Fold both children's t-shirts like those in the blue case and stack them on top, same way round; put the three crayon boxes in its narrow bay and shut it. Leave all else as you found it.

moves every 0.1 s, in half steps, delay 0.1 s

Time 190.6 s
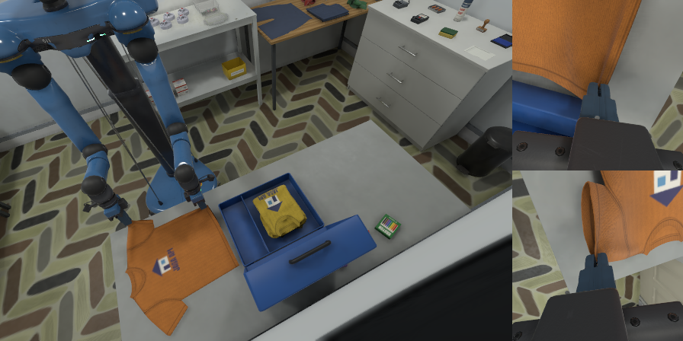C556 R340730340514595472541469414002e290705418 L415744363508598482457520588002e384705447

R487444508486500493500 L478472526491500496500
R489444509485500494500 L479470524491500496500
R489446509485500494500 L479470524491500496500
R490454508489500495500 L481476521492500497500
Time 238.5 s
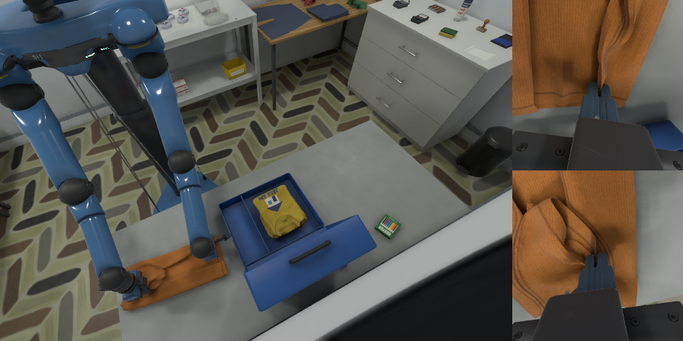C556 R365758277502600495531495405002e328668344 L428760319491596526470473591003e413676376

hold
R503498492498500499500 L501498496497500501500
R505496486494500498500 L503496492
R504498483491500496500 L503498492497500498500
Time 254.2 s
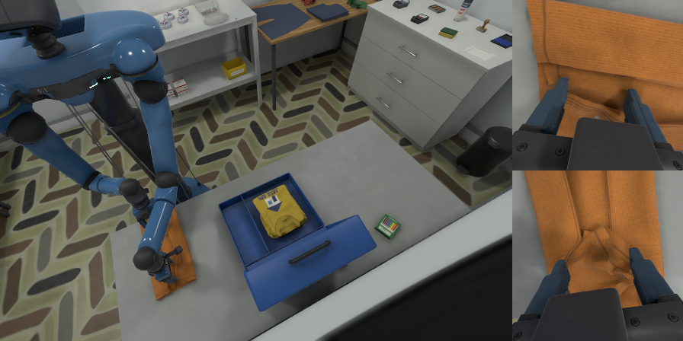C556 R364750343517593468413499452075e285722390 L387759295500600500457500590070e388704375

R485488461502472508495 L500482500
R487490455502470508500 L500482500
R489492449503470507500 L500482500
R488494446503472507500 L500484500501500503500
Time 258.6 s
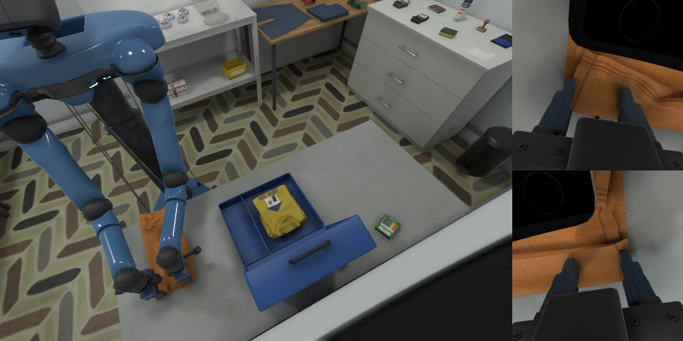C556 R378761280506600503546500411052e326701342 L403761294494600497454500589051e396704375

hold
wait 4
R500502500
R500504500 L500504500
R500504500 L500508500
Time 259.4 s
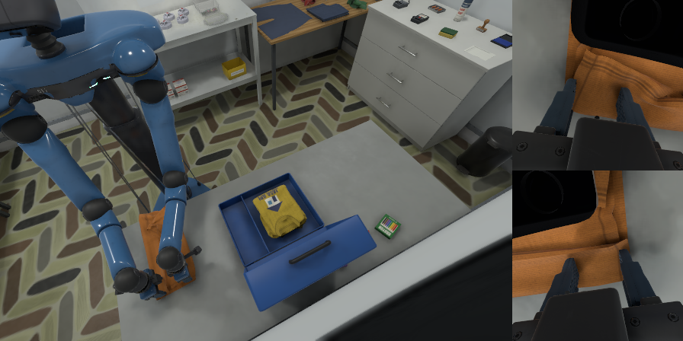C556 R378761280506600503545500411052e326701342 L403762293494600497454500589052e396703374

R500506500 L500510500
R500506500 L499512502
hold
R500506500
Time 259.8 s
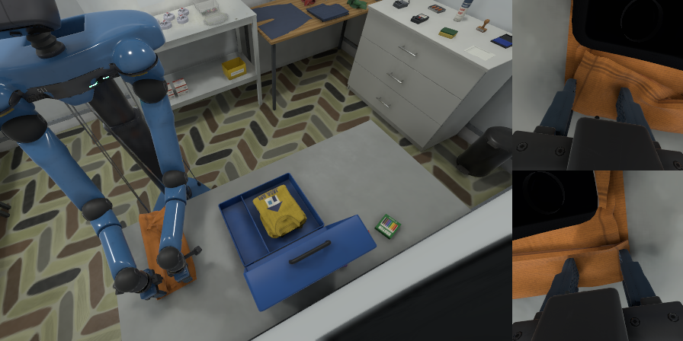C556 R378762281506600503546500411052e326701341 L403762293494600497454500589052e396703374

R500508500 L500510500
R500508500
L499508502
hold
L500510500
R499508502500500500492 L499510502502500501492
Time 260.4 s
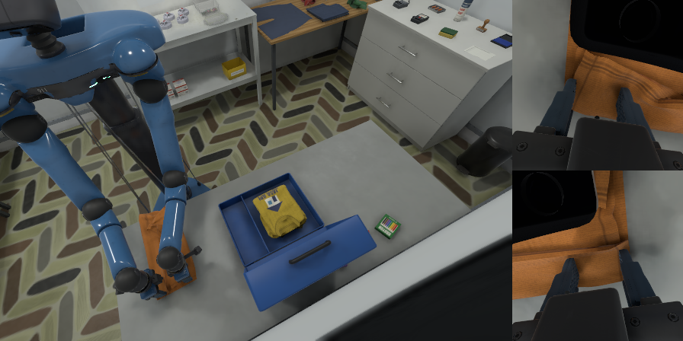C556 R378762280506600503546500411052e326701341 L403762293494600497454500589052e396703374

R498508503 L497510505
R497508505502500501490 L496510507502500501490
R497508508 L496508507
R496508509501500498490 L494510508
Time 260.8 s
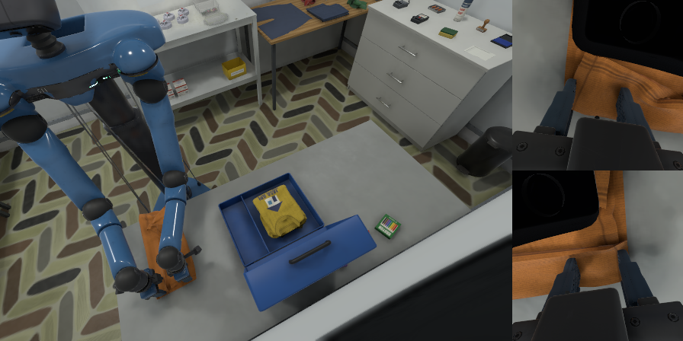C556 R378762281506600503546500411043e326701342 L402762294494600497454500589047e396704375

R494510508501500498490 L494510508500500500490
R496510507502500501490 L496510509500500500490
R496508507502500501492 L497510508502500501492
R496508507502500501490 L497510508502500501490
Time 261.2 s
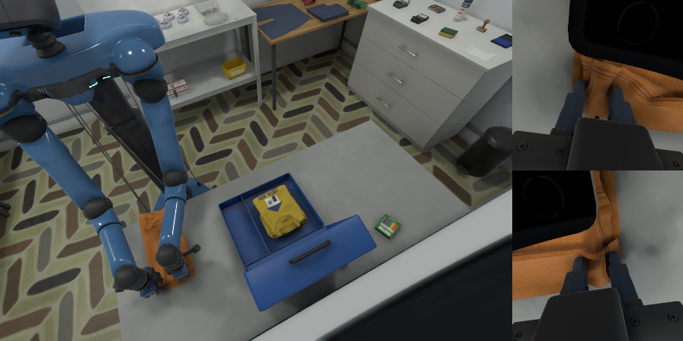C556 R377762282506600503546500411026e325703343 L402762295494600496454501589026e395705376

R496510507 L497510508502500501493
R497510508500500500490 L496510509502500501490
R496510509 L496510509
R494510508502500501494 L496510509502500501493
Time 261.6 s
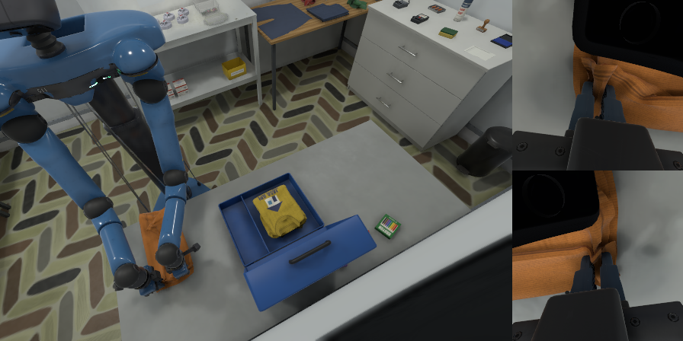C556 R377762284506600502546499411012e324704344 L401762296494600496454501589013e395706378

R494510508502500501494 L496508509502500501493
R494510508 L496510509
hold
L498508503
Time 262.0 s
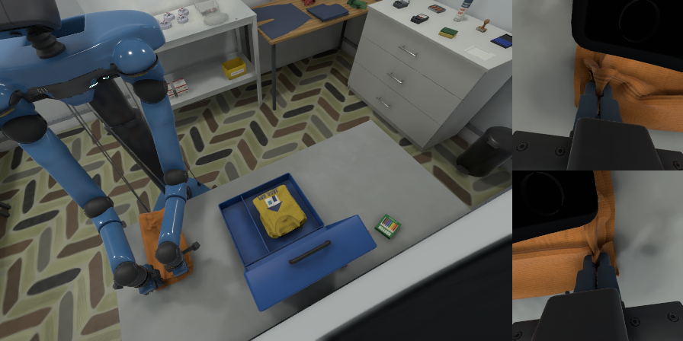C556 R376762285506600502546499411007e323705346 L400762298494600496454501589007e395707379

R498508503
hold
hold
R496500509501500498500 L496500509498500499500
R492490516498500496500 L493490517494500498500
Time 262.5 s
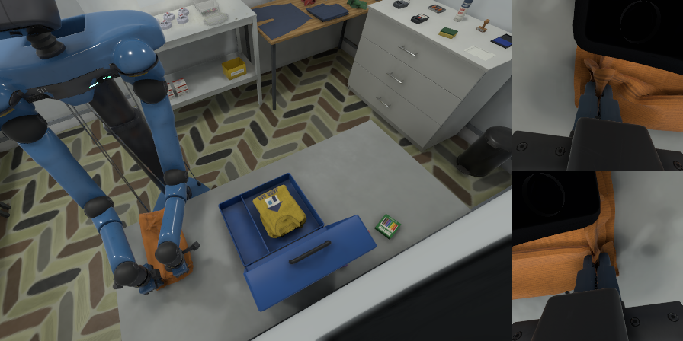C556 R376762285506600502546499411006e323705346 L400762298494600496455501589007e395707379

R487476523493500493500 L490476525491500499500
R484464530490500490490 L487464530487500498500
R482460534490500490500 L485460533485500497500
R482458534490498490500 L485458536485500497500
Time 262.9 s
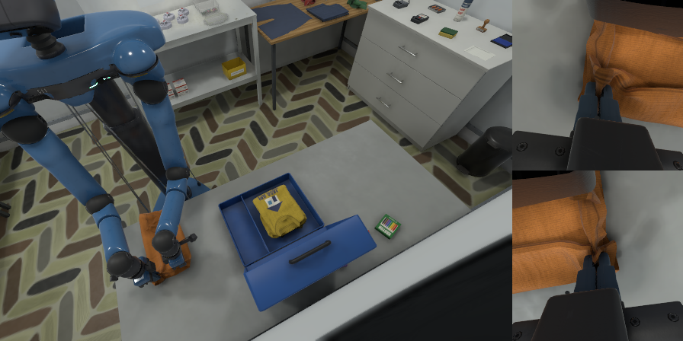C556 R372755291513599495545490411006e316712355 L397755304496599486455510589007e392713390

R481458535490498490500 L484460538486500495500
R480460537490500490500 L481460538486500495500
R480460540487500491500 L481460538486500495500
R479460541487498491500 L482460541486500495500
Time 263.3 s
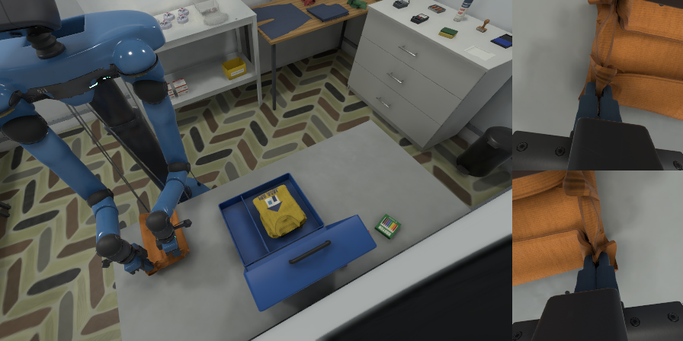C556 R369747298520597488545480413005e310716362 L394747311499597477455521587007e391717399

R479460541488500492500 L481460543486500495500
R480460540488500492500 L479460541486502495500
R480458540487500491500 L480460540486502495500
R482458541487498491500 L481460538486500495500
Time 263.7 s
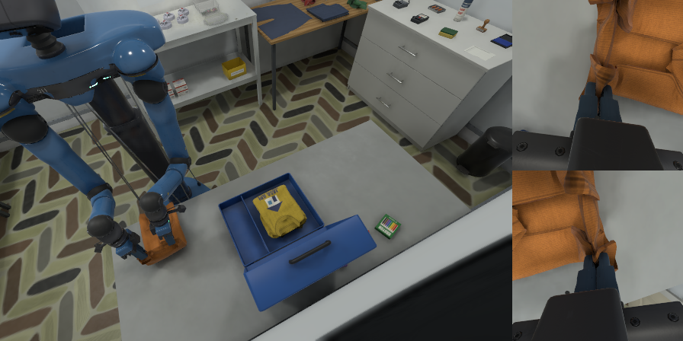C556 R364738307526594479543469416005e303720372 L389738321502594466457532584007e389720410

R482460541488498492500 L482460541486500495500
R481462538488500492500 L482460541486500495500
R484468530490500493500 L486468532488500497500
R489478524493500496500 L488478521492502497500
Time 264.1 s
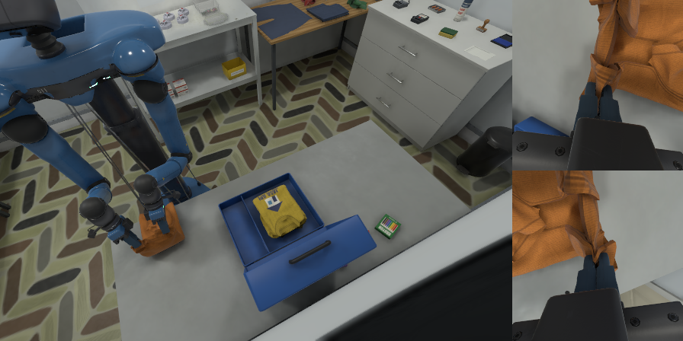C556 R360729316532590470542458419005e297722380 L385729329506590456458542580007e388722419

R495490511497500498500 L495490511497500498500
R499496502
L501500498500500500500
hold
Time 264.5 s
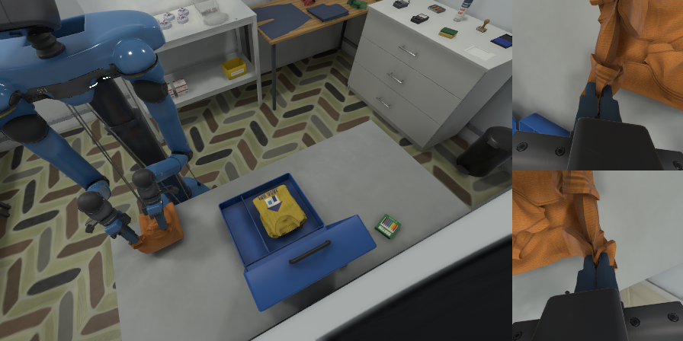C556 R359727318534589468541456420005e294722383 L384727331507588454459545579007e388722423

hold
hold
R500500500
hold
hold
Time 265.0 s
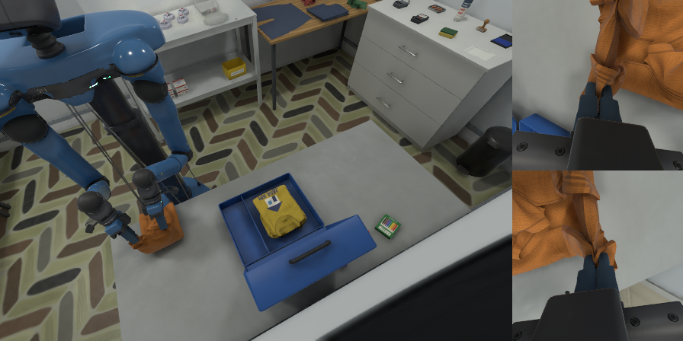C556 R359727318534589469541456420005e294722383 L384727331506588454459545580007e388722422

L501500498
R501500498 B499500500
R503500495 L502500497 B498499500
R504498493 L504498493 B496499501
R503498492 L504498491 B495499501
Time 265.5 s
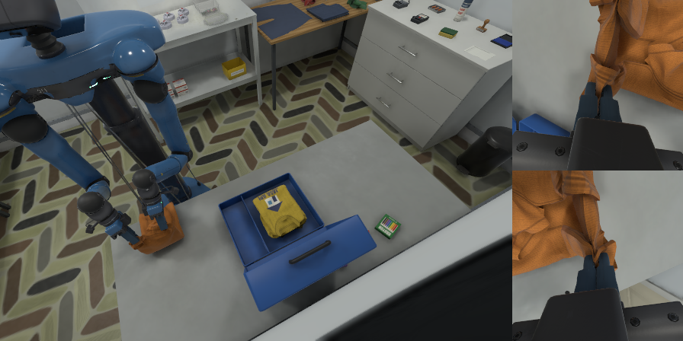C556 R359727318534589469541456420005e294722383 L384727331506588454459545580007e388722422

R504498491498500499500 L506498492 B494499501
R507498490 L507500490 B493498501
R508500488 L508500488 B492498501
R507500486 L509500487 B491498501
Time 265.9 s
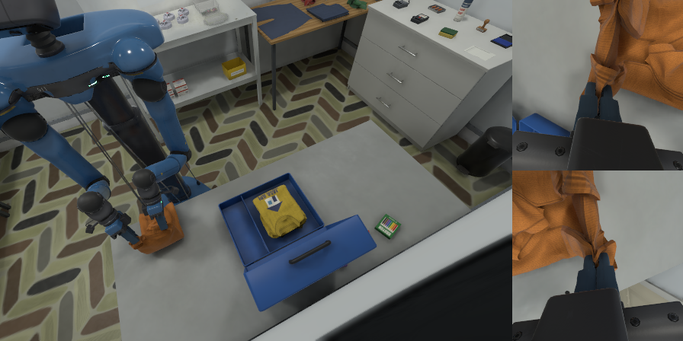C556 R359727318534588468541456420005e294722383 L384727331506588454459545579007e386722423

R508500484 L508498484 B491498501
R510498482 L511498481 B490497501
R511500481500502500500 L512500482500502500500 B489497501
R512500479 L513500480 B487497502
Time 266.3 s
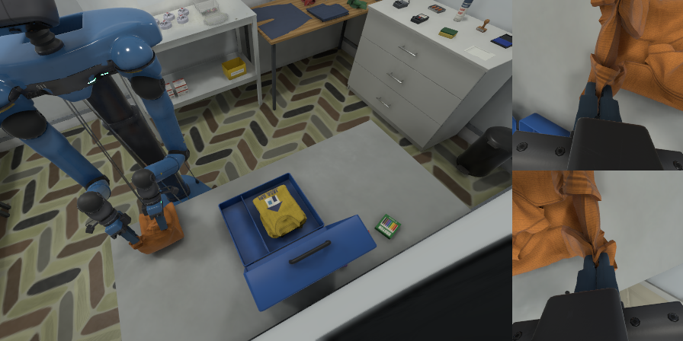C556 R359727318534588468541456420005e294722384 L384727331507588454458545579007e384722423

R513498480 L512498479 B487497502
R513498480 L512498479 B487497502
R513498477 L516498477 B486496502
R514500476 L517500475 B485496502
